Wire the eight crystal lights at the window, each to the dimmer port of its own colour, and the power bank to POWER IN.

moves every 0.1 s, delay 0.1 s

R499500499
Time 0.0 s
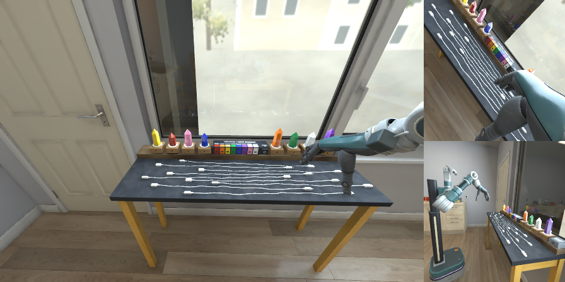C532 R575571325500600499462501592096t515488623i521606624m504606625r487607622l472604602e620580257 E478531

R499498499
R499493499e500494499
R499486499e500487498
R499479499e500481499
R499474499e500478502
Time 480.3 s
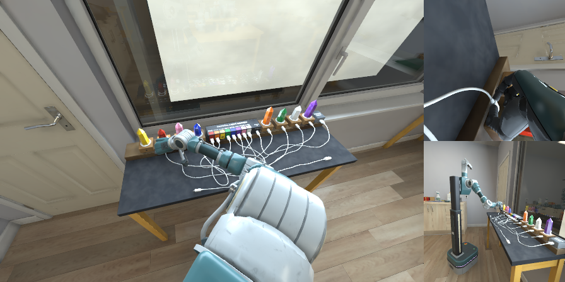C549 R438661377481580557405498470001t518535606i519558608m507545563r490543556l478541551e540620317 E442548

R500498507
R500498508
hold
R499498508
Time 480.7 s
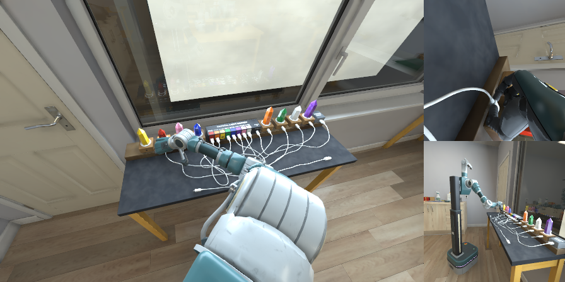C549 R438661378481580557405498470001t518536606i519558608m507545563r490543556l478541551e539620318 E442548

hold
Rt504526480i506474479
hold
hold
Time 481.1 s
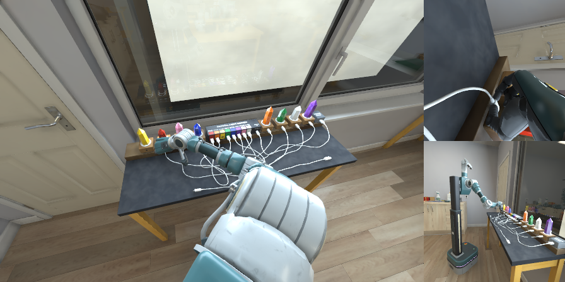C549 R438661378481580557405498470001t519536606i519558608m507545563r490543556l478541551e539620318 E442548

hold
hold
R501499503t500520487i504479485
R502499501t500507496i502492496
R502499498t500499500i500501500
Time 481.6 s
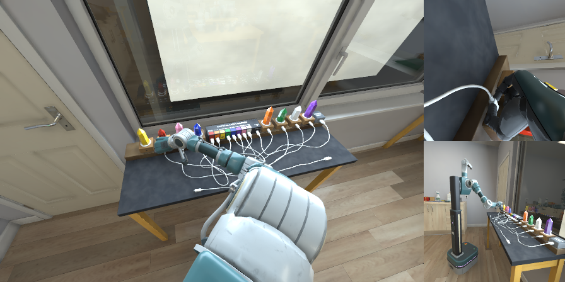C549 R438661378481580557405498470001t521536606i519558608m507545563r490543556l478541551e539620318 E442548

R502500497
R502500496t500497500i499502500
R501498497t500497500i499502500
R501491496t499494500i499505499m500500502r500499501l500499501
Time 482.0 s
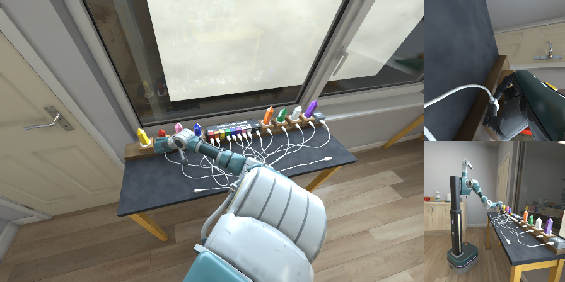C549 R438661377481580558404498471004t521534605i518561609m507545563r490543556l478541551e540620317 E442548

R501483494t498495501i499505499m500499505r500500503
R502478491t498497501i500503499m500500506r500499505l501498505
R502479490t498499501m500500506r500497505l501499504
R501486493i500499500m500500506r500498505
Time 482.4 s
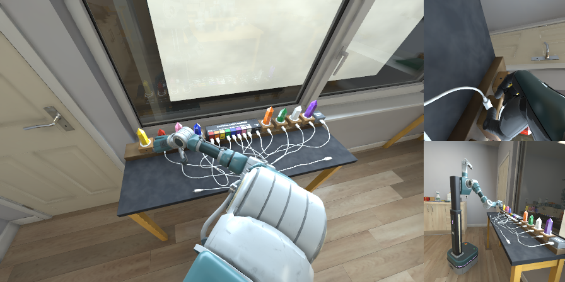C549 R439655375481580558404498471011t519529606i518566607m507544568r490542560l478539554e542619317 E442548

Rr500499504l500500502
hold
Rm500500501r500500502l500500502
R501499498r500500502
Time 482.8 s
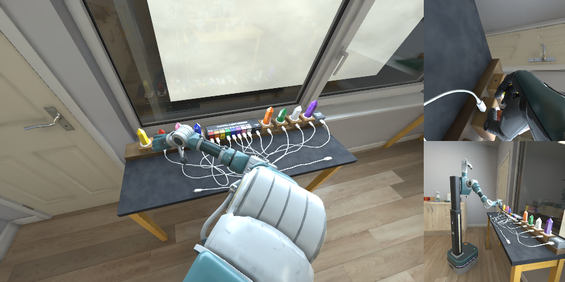C549 R439652374481580558404499471011t518529607i517565608m507544574r490540565l478539557e542619317 E442548

Rt500499501i500501502
Rt500493509i498509511
Rt501479517i497524517l501500501
Rt500469515i498532513
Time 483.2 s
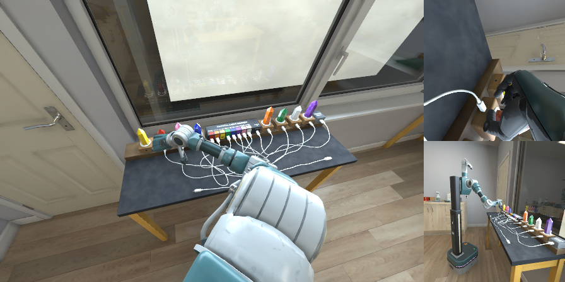C549 R439652374481580558404499471034t519515620i515583623m507544574r490540566l478539558e542619317 E442548

Rt498468507i500526505
Ri501516499l500500501
Rt498490498
hold
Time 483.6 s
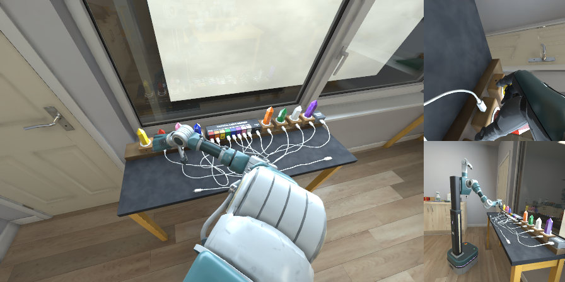C549 R439652374481580558404499471070t516489623i515604624m507544574r490540566l478539559e542619317 E442548

hold
hold
R504491493t500506502i500498501
R512484489500501501500t500513502i500493501
R528484488500505501500t500516501i500488501
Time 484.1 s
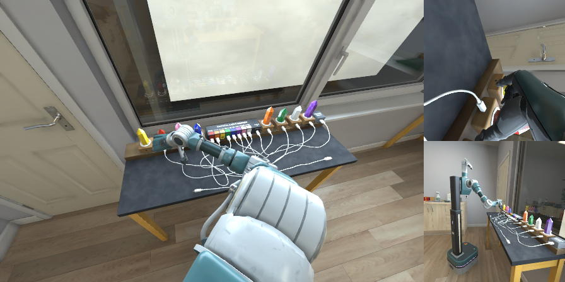C549 R440650373481580558404498471068t516491624i515602625m507544574r490540566l478539559e545618317 E442548

R543491492499509501500t499512500i499487500e535498482
R553496495499511500500t499509500i499489500
R556498496499512500500t499511500i500489500
R557499497499512500500t500513500i500489500
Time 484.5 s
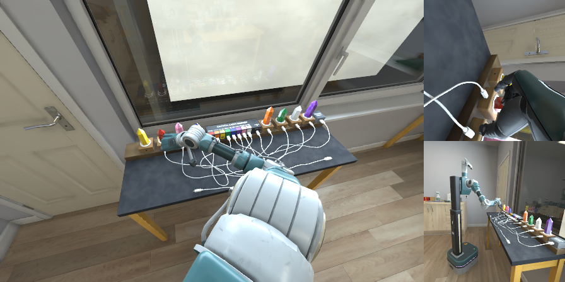C549 R457647370487580559402497482043t515507625i515586626m507544574r490540566l478539559e560617309 E442548

R558499498499512500500i500489500e537494468
R558499498499512500500t500509500i500488500e534494465
R558499497499512500500t500508500i500488500e531493464
R558499497499511500500t500509500i500494500e529491464
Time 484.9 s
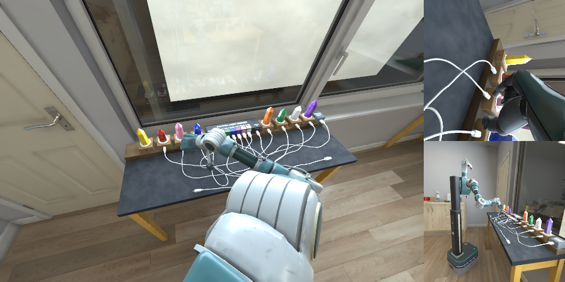C549 R484647370498581558400496501021t515521625i515570626m507544574r490540566l478539559e575614295 E442548

R558499498499511500500t500504500i500496500
R558500499499512500500
R557500499499512500500t501506498i501492498r500500499
R557500498499512499500t500502500i500499500r500499500
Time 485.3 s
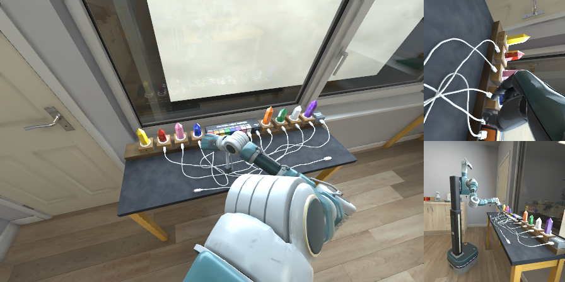C549 R507647370506582557402496517012t515527624i515565625m507544574r490540566l478539559e585610281 E442548

R557499498499512499500t500501500i500501500r500499500
R558499498499512500500r500500501e512489467
R558499499500512500500r500501500e503499466
R558500499500512500500e495508466
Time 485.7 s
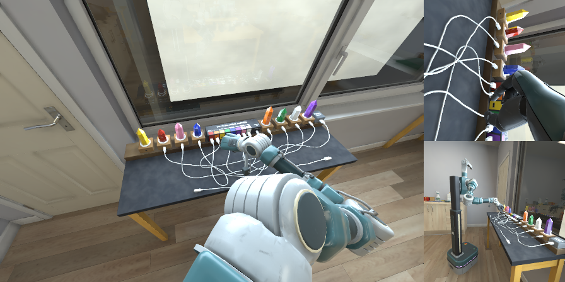C549 R528647369514583554405496531012t515528624i515565625m507544574r490540566l478539559e590606267 E442548

R557500499499512499500e493509471
R557500499499512500500e492508477
R557500499499511499500e492507482
R557500499499511500500e495504486
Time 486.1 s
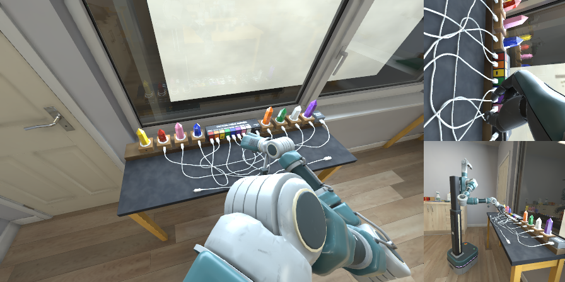C549 R555647369523584550412496547012t515528624i515565625m507544574r490540566l478539559e587609256 E442548

R557499499499512500500e492507490
R557500499499512499500e495505494
R557500498499512499500e500500497
R557499499499512499500e506493500
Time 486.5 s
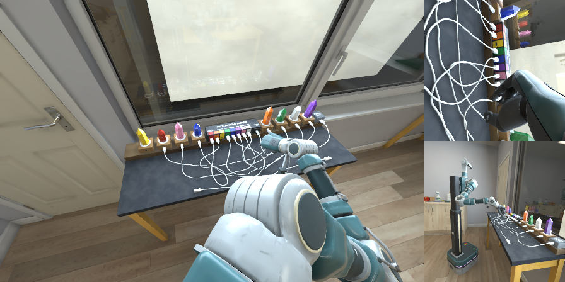C549 R575647369529584545419496559012t515528624i515565625m507544574r490540566l478539559e585610253 E442548

R558499499499512500500e505494503
R557499499499512500500e498503508
R556499499499511500500e498505511
R556499499499512499500e503499513
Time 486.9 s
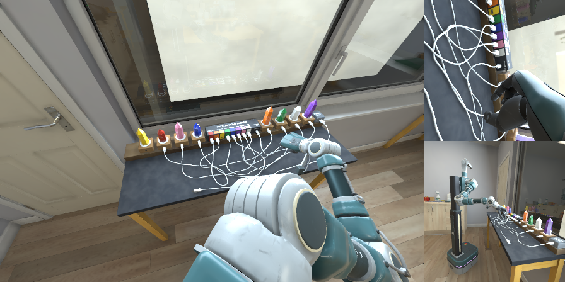C549 R602647368536585538431496572012t515528624i515565625m507544574r490540566l478539559e585610254 E442548

R557499499499512499500e508493514
R558499498499512499500
R557498498499511500500
R558498498499512500500
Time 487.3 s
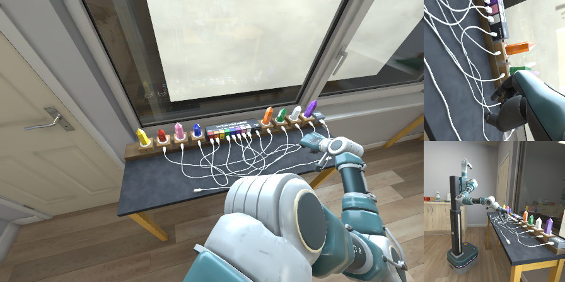C549 R623647368541586531442498582012t515528624i515565625m507544574r490540566l478539559e589606259 E442548

R557498499499512499500
R557499499499512499500
R556501499498511499500
R549511498498512499500
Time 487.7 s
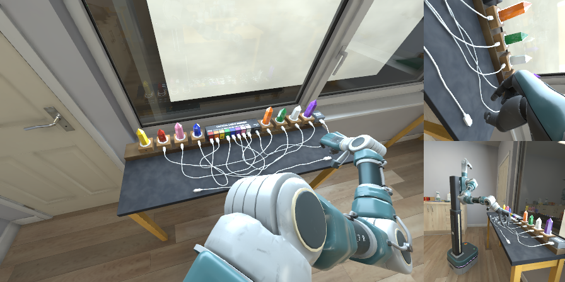C549 R646647367544587523456498590012t515528624i515565625m507544574r490540566l478539559e593600269 E442548

R539521498499512499500
R522529498499512499500
R508530500499511499500
R498527500500509499500
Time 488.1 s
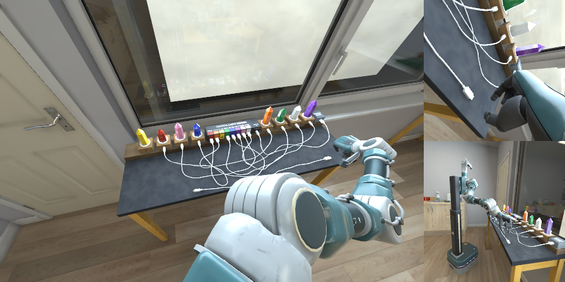C549 R660656367547587514471500596012t515528624i515565625m507544574r490540566l478539559e591600278 E442548

R497520500500506500500
R497511499
R498503500
hold
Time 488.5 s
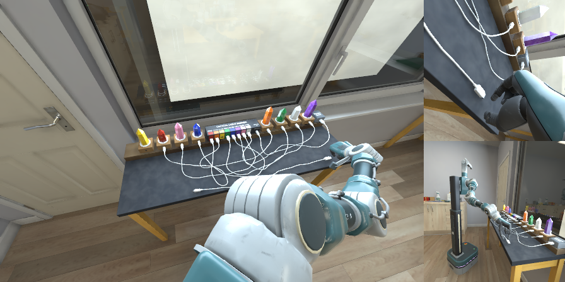C549 R660663367548587510478501598012t515528624i515565625m507544574r490540566l478539559e590602280 E442548

hold
hold
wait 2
R496498500
hold
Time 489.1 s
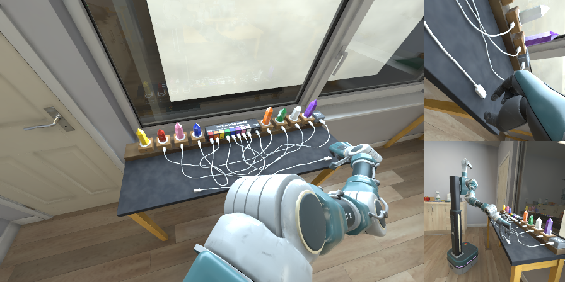C549 R660663367548587510478500598012t515528624i515565625m507544574r490540566l478539559e590602280 E442548

R496498500
hold
R498499499
hold
R498499499
R496500501
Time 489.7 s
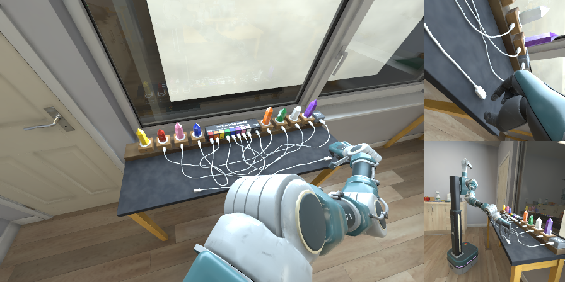C549 R660663367548587510478501598012t515528624i515565625m507544574r490540566l478539559e590602280 E442548

R494501502
R493501503500500499500
R493501503
R494501503
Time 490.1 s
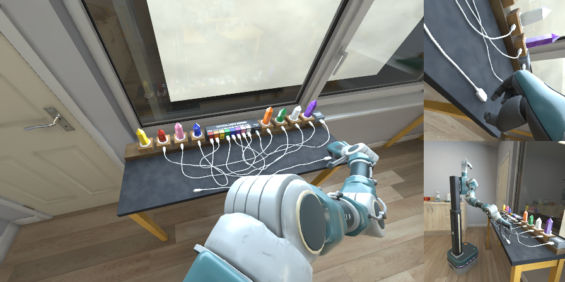C549 R658664368548587510478501598012t515528624i515565625m507544574r490540566l478539559e589603280 E442548

R494502502501499500500
R494502502
R494502502
R493501503500499499500
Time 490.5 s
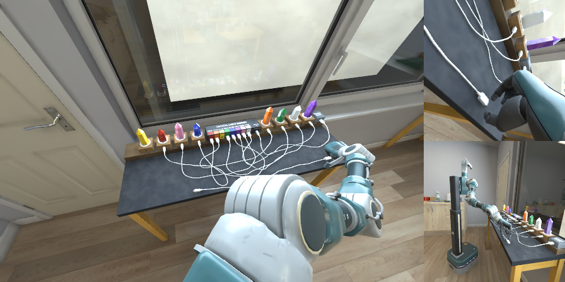C549 R656665369548587511477500597012t515528624i515565625m507544574r490540566l478539559e588604280 E442548

R493501503
R493502502
R494502502
R495503502
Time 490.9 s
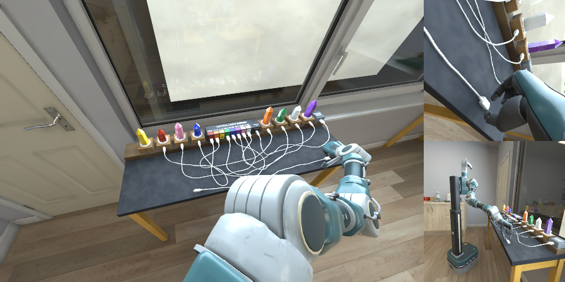C549 R654666371549587512476500597012t515528624i515565625m507544574r490540566l478539559e588605280 E442548

R496503502
R496504501
R497504500
R498505499
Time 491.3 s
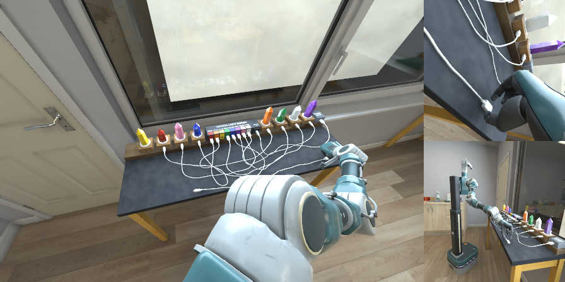C549 R654668371549587512477500597012t515528624i515565625m507544574r490540566l478539559e587606281 E442548

R498505499
R498505499
R498505499
R498504499
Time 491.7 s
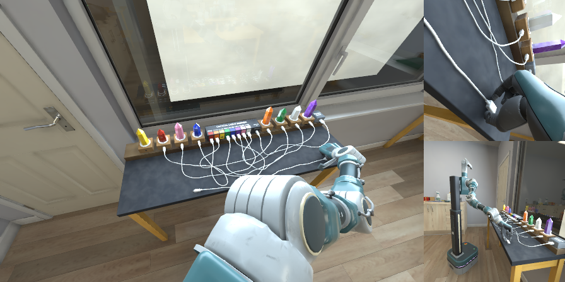C549 R654671372549586512476500597012t515528624i515565625m507544574r490540566l478539559e587606283 E442548

R498498499
hold
Ri500501500
hold
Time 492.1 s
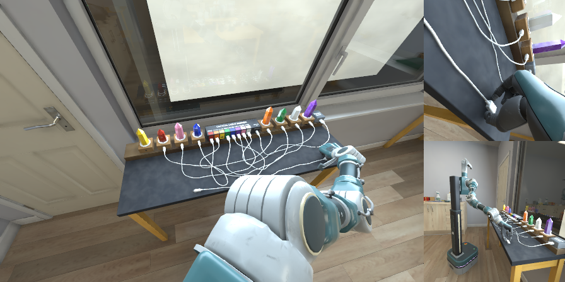C549 R654670372549587512477500597012t515528624i515565625m507544574r490540566l478539559e586606282 E442548

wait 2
R498500499t500505500i500496500
R498501499
R498501499t500505500i500496500
Rt500505500i501495500
